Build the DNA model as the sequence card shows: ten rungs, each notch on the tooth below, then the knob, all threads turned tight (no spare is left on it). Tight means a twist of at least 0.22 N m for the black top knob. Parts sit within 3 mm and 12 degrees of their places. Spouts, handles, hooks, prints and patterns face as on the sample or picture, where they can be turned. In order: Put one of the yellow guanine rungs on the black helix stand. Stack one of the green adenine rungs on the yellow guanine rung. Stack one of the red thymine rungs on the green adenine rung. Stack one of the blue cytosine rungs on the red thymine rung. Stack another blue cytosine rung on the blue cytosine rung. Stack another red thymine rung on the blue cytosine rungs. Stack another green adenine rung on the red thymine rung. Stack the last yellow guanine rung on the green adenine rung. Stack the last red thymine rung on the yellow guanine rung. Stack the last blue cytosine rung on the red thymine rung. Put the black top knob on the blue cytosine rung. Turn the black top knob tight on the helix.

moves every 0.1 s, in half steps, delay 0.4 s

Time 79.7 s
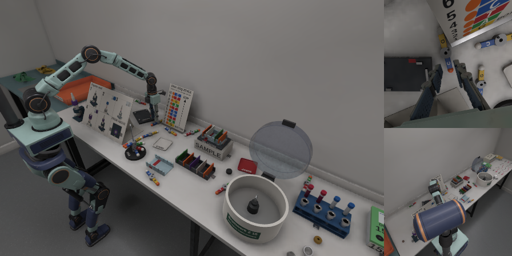C537 R438703557500600500568500426031e367589530

R500526500
R502542500500502500500
R504548501
R502542500500502500500
R500528500
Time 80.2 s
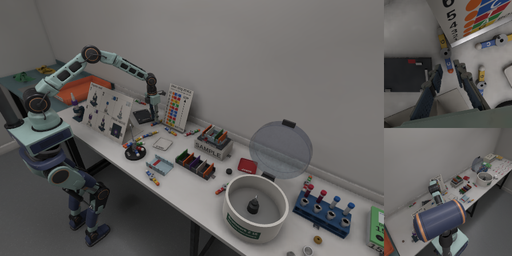C537 R438704557501600500568500426031e367590531

R500514500
hold
hold
R500506500500500500490
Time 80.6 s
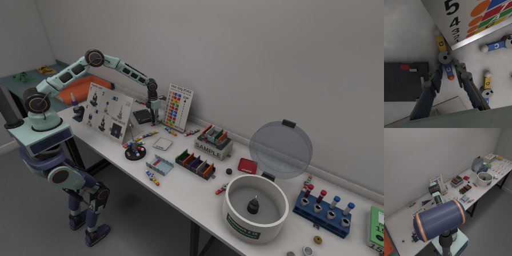C537 R439714557500600500567500425031e370595532

R500506500500500500490
R500506500500500500490
R500504500500500500490
R500504498500500500490
R500504498500500500490
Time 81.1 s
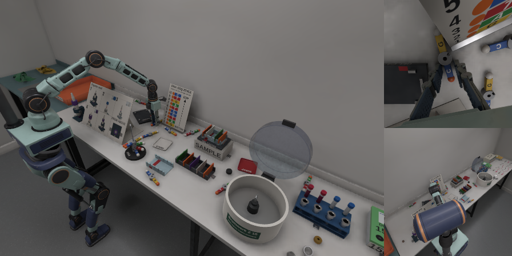C537 R439714557501600500567500425026e370595532

R500504498500500500492
hold
hold
hold
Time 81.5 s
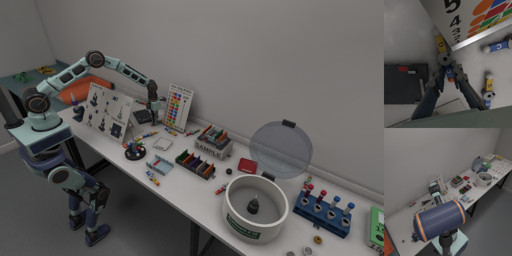C537 R439714557501600500567500426014e370595532

hold
hold
R498492500
R498476502
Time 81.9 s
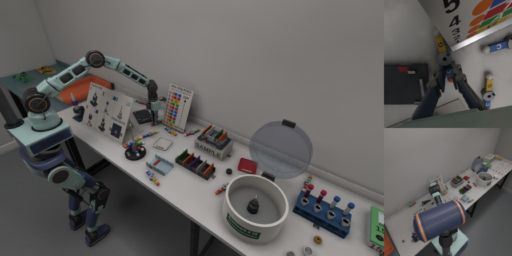C537 R439714557501600500567500426014e370595532

R495448505
R490428508
R483410515
R476400520
R472398519e455450500
R470398519498498502500
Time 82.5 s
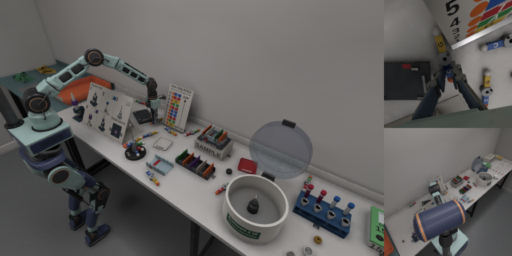C537 R438706558501600501567500425014e367589531

R467394514498492502500
R468394507500486502500
R471398491500480502500
R474400477500478502500
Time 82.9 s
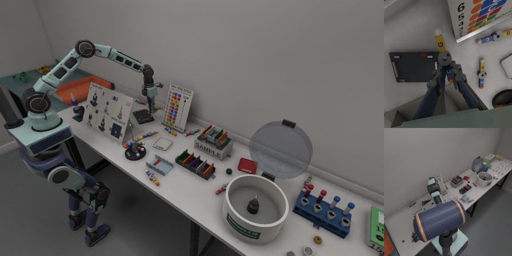C537 R432682562501600500567500426014e357577530

R481406458500478500500
R488412441500478500500
R495424424500478502500
R504438411500478502500
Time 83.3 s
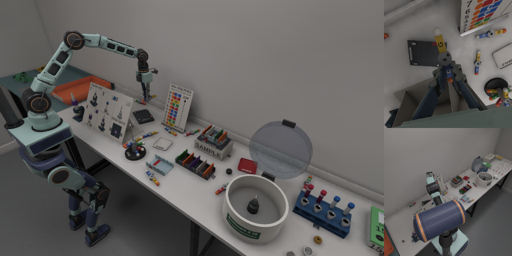C537 R426662562501600500575499434014e348566524

R511452402500478502500
R514462397500476500500
R514474397500478500500
R515482395498478500500
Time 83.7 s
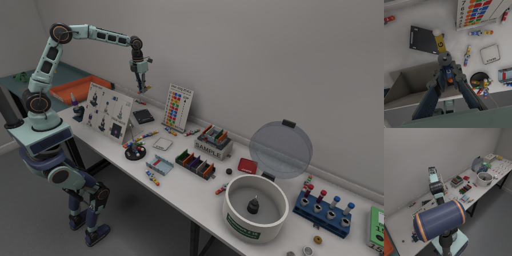C537 R424644548501600501585499447014e343558513

R517492393498478500500
R519498392500478500500
R516510391500478500500
R513520393498476500500
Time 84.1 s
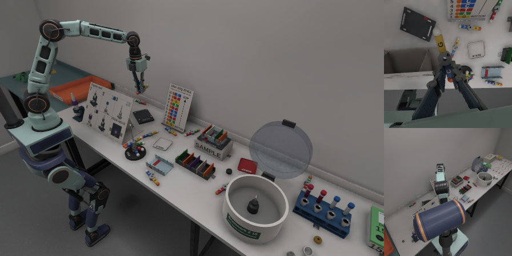C537 R427636525501600501593500463014e341554503

R506532397498478500500
R501542403498480500500
R493552424500486500500
R487556449500492500500
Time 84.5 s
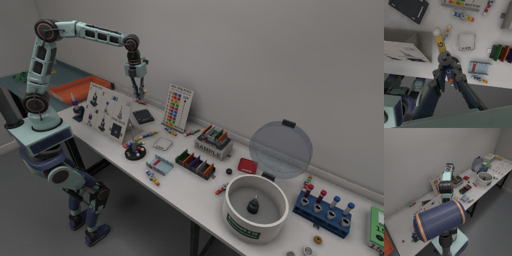C537 R430637502501600501598500479014e343554496

R488546474
R492530490
R496514497
R498504500
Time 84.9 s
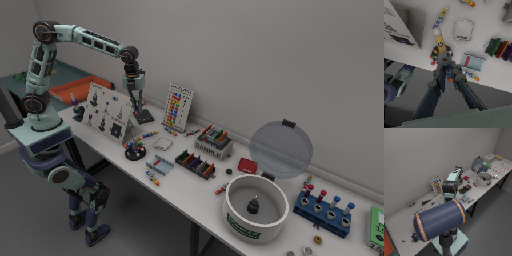C537 R430647483500600501600500492014e346554491

hold
hold
hold
R494502497
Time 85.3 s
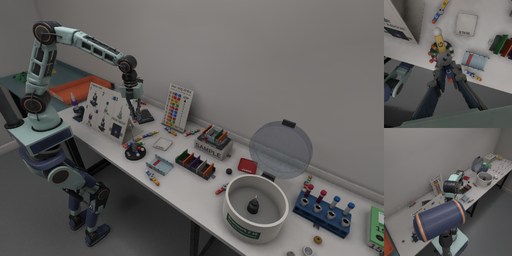C537 R428653480500600501600500492014e346555491

R486504489
R475506481498500500500
R468508476
R466508476498502500500
R469510478
R478514484
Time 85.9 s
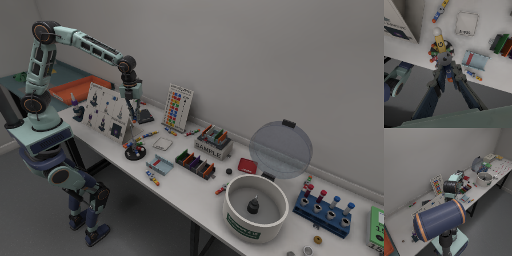C537 R426654478501600500600500492014e344553490

R487518492
R496516497
R500514500
R500514502
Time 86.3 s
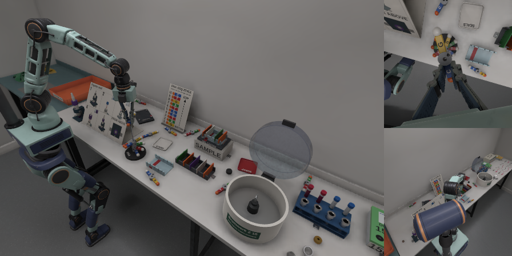C537 R420656474501600500600499491014e339551489

R500512502
R500506500
hold
hold
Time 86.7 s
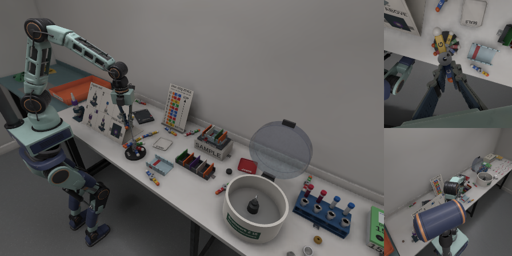C537 R419659473501600499600499491014e340552489

hold
R502512500
R502526500
R500552500
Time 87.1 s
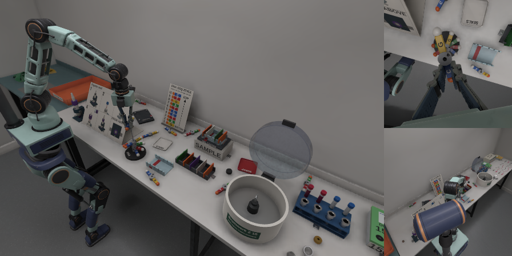C537 R419660473501600500600499491014e341552489

R500572500e534518512
R500584500
R500584500
R500574500
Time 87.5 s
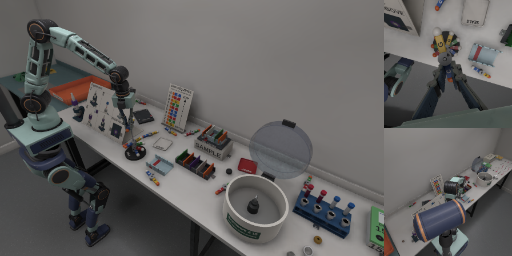C537 R419666473500600500600500492014e344553489

R500558500
R498536500
R500520500
R500508500
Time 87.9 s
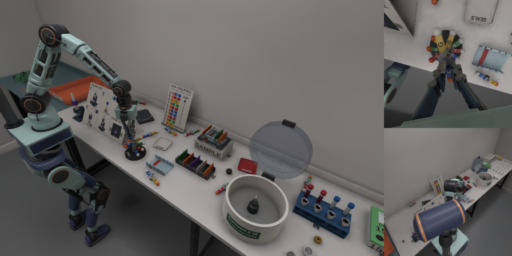C537 R419684473500600500600500491014e353559491

hold
hold
R500500500500500500517
hold
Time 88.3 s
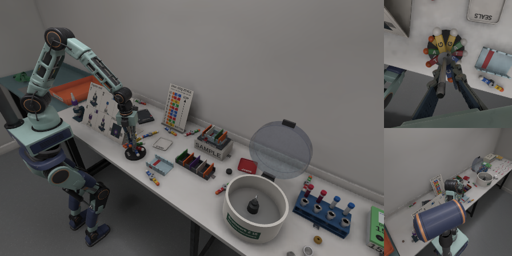C537 R419690473501600499600499492014e356561491

hold
hold
hold
hold
R500488500
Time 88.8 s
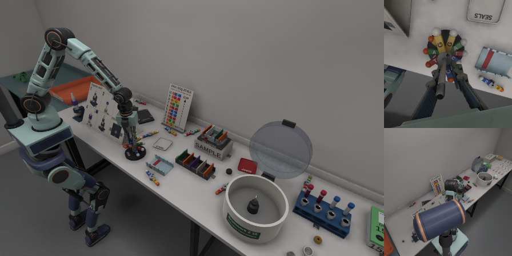C537 R419690473501600500600499492029e356561491

R500474500500500500540
R498452498500500500540
R498432498500500502540
R497410495500500500540
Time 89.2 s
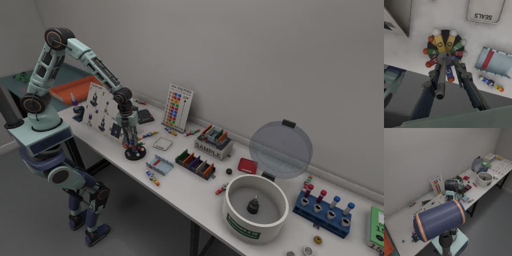C537 R419689473501600500600499491031e355560491

R495402493500500500540
R493394495500500500540
R492396501500500502540
R489400516500502502540
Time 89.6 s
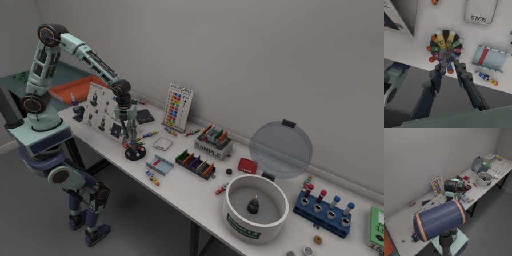C537 R418672472501600499600499491045e347555490

R488410534502502500540
R487430563504504501540
R487450585506506501531
R490468602506508501500
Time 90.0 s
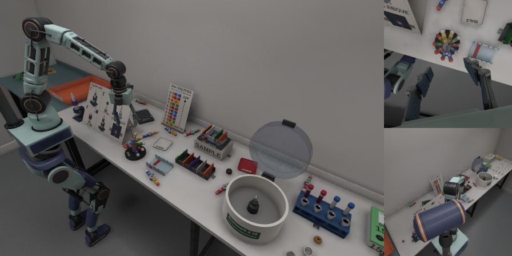C537 R416649474501600500600499491100e335550489

R491482608508508499500
R493494606508508499500
R493500606508508499500
R493506608508510499500
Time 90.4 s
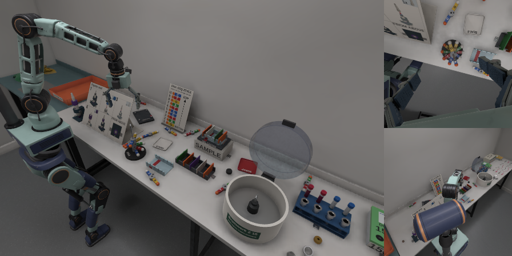C537 R414640490501600503599499486138e328547490

R493508606508510499500
R495512605509508497500
R495516607511508498500
R493520604509508497500
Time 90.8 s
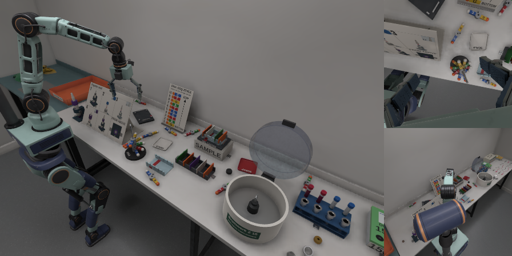C537 R412639514502600508598499480138e327547493

R493522604509508497500
R493524604509508497500
R494526603509508497500
R492530600509508497500
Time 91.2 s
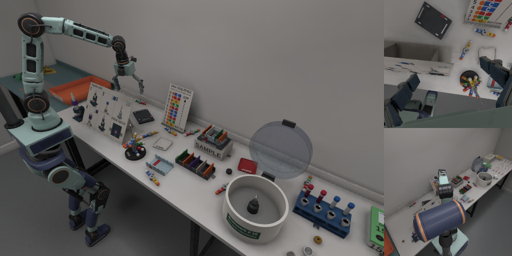C537 R410642537504599514596500473138e328548498

R492532602509508496500
R492536602509510496500
R492538600509510497500
R491542598509508497500
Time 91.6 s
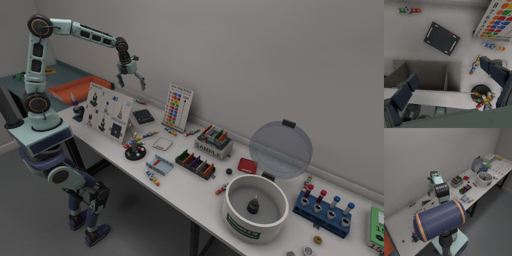C537 R409648560507598519594500467138e332551506

R491544596509508496500
R489546596509508496500
R489550594507510495500
R490556592507510495500
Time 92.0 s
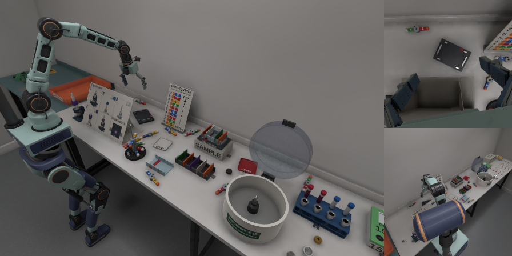C537 R407658584510596524592500460138e336556515

R488558587509508496500
R489560583509508496500
R487566583509508496500
R486572579507508495500
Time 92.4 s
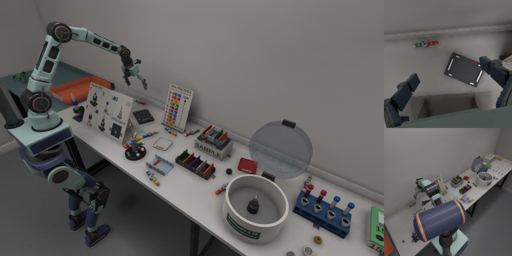C537 R404669605515595528588500453138e338563528

R485574572505508495500
R484578568505504497500e493560562
R485580562505502497500
R487578549
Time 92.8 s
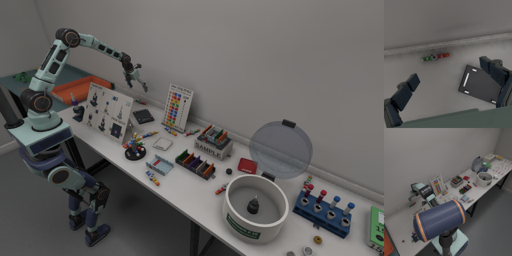C537 R401682621519593531586500448138e339573541

R488568534
R493548519
R496530509
R498514502
